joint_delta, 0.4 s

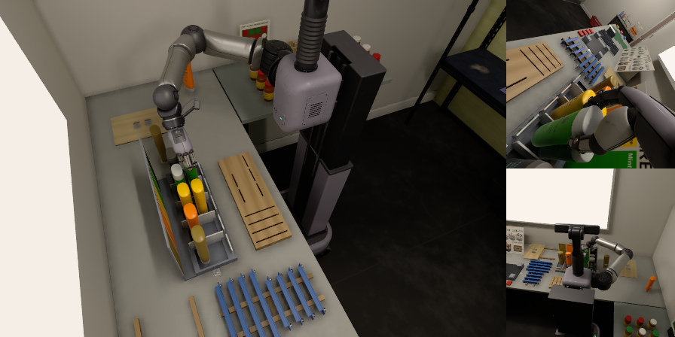R joints 99 38 85 103 -64 -56 -32, 444 39 199, -1 -1 -100, -1 100 -1, 44, tips 12 9 104, 21 65 105, 5 68 105, -8 36 47. Torso joints 811. Base. Camera 495 666 955, -24 -55 -80, -93 37 1

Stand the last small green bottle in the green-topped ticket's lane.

R481502484507480525495485t502528493i497486497m500485496r500500500
